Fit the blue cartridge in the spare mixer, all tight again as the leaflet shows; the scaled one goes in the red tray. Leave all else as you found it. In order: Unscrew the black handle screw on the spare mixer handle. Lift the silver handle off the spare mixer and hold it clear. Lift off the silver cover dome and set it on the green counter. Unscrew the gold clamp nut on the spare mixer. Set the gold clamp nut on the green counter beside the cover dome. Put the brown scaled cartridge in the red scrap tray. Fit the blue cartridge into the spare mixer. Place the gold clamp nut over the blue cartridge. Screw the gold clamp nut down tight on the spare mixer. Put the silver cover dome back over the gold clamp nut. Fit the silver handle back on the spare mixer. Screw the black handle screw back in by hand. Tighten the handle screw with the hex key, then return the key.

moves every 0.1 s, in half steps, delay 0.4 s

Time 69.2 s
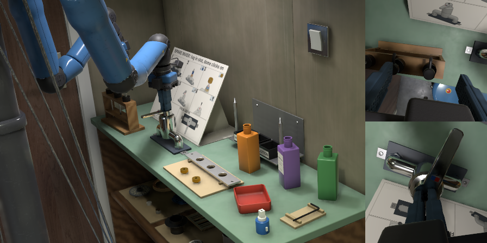C520 R471661729500600500415500553007e445606654 L434638776516597519547510412094e379617710

R500500500500546500500
R500500500500588500500
R500500500500606500500
R500500500500610500500
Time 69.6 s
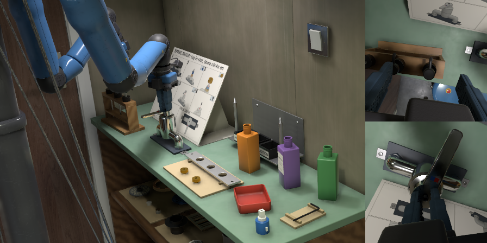C520 R471661729500600500419500559015e445606654 L434638776516597519547510412094e379618710

R500498500500610500500
R500498500500610500500
R500500500500610500500
R500500498500610500500
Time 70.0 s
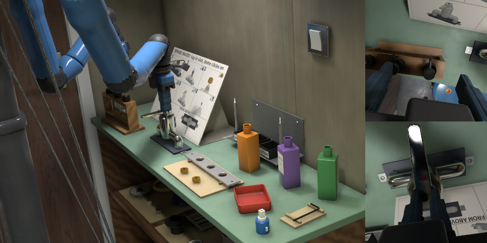C520 R471661730500600500485500599015e445606654 L434638776516597519547510412094e379618710

R500500498500610500500
R500500500500610500500
R500500500500608502500
R500498500500608502500
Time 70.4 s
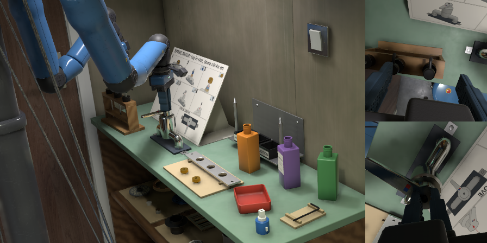C520 R471661729500600500555500584015e445606654 L434638776516597519547510412094e379618710

R500498500498610500500
R500500500498610500500
R498500500500610500500
R500500500500610500500
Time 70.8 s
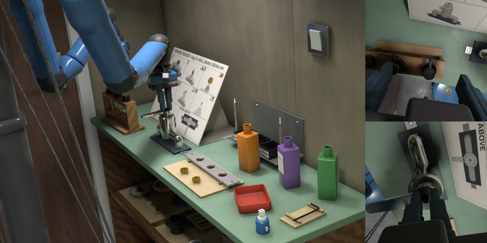C520 R471661729500600500600500506015e445606654 L434638776516597519547510412094e379618710

R500500500500610500500
R500498500500610500500
R500498500500608500500
R500500500500610500500
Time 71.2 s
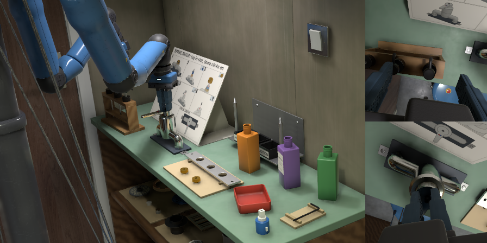C520 R471661730500600500571500430015e445606654 L434638776516597519547510412094e379618710

R500500500500610500500
R500500498500608500500
R500500498500610500500
R500500500500610500500
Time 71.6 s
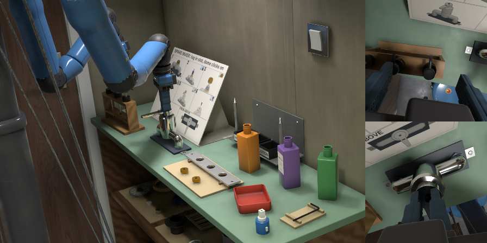C520 R471661730500600500506500400015e445606654 L434638776516597519547510412094e379618710

R500498500500610500500
R498498500500610500500
R498500500500610500500
R500500500500602500500
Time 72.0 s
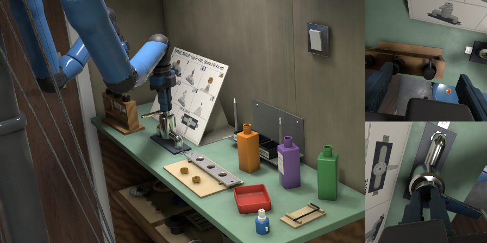C520 R471661729500600500431500428015e445606654 L434638776516597519547510412094e379618710

R500500500500562500500
R500500500500522500500
hold
R500498500500500500485
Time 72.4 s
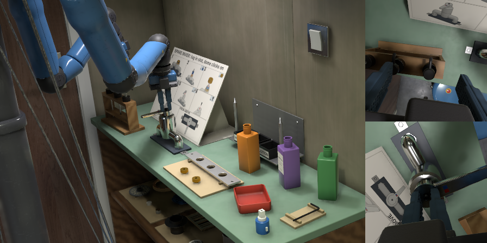C520 R471661730500600500400500501015e445606654 L434638776516597519547510412094e379618710

hold
hold
hold
hold
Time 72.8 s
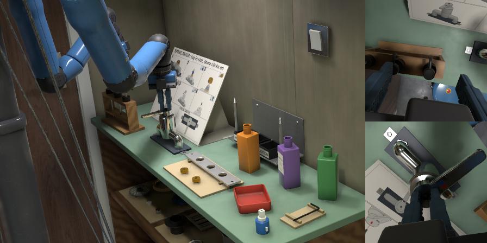C520 R471661730500600500401500511015e445606654 L434638776516597519547510412094e379618710

hold
R500500500500492500500
R500500500500454500500
R500500500500412500500
R500500500500394500500
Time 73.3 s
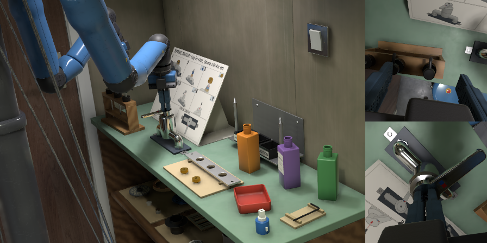C520 R471661730500600500401500511007e445606654 L434638776516597519547510412094e379618710

R502500500500390500500
R502500500502390500500
R502500500502390500500
R504500500500390500500
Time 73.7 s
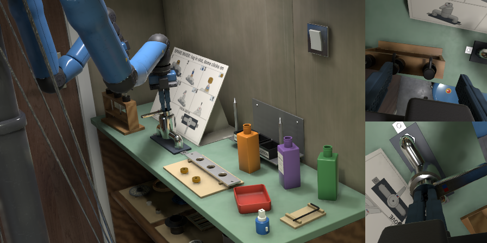C520 R470661730500600500410500457007e445606654 L434638776516597519547510412094e379617710

R504500502500392500500
R504500502502392500500
R504500502502390498500
R504500504502390498500
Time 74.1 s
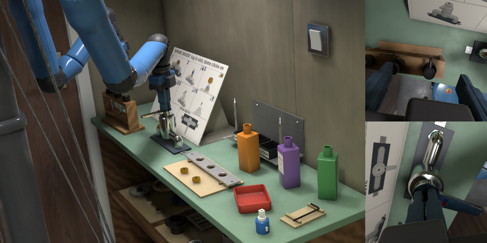C520 R470661729499600500462500408007e445606654 L434638776516597519547510412094e379617710

R504500504502390500500
R504500504502390500500
R504500506502392498500
R502500506502392498500
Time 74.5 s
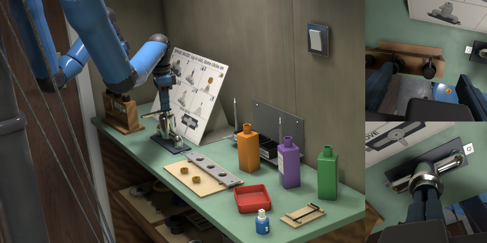C520 R470661729499600500551500414007e445606654 L434638776516597519547510412094e379617710

R502500506502390500500
R502500506502390500500
R500500506502390500500
R500500506502390500500
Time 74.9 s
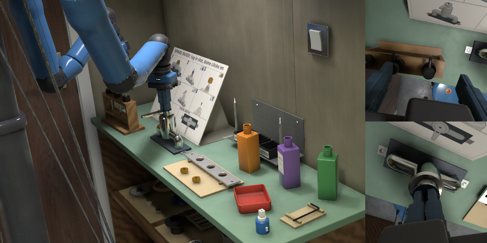C520 R471661729500600499598500480007e445606654 L434638776516597519547510412094e379617710

R500500506502390500500
R498500506502390500500
R498500506502390500500
R498502506502390502500
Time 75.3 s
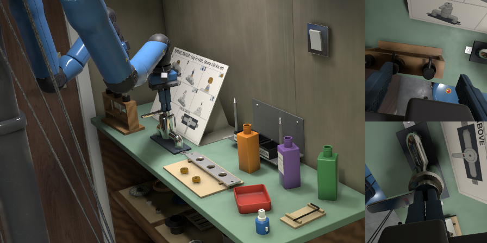C520 R471661729500600499586501550007e445606654 L434638776516597519547510412094e379618710

R498502504502390502500
R498502504502390502500
R498502504502390500500
R498502502502390500500
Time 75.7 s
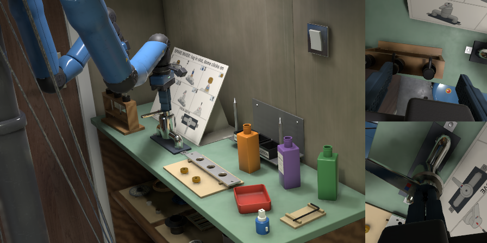C520 R471661729500600499521501598007e445606654 L434638776516597519547510412094e379617710

R498502502502398500500
R498502502502436502500
hold
hold
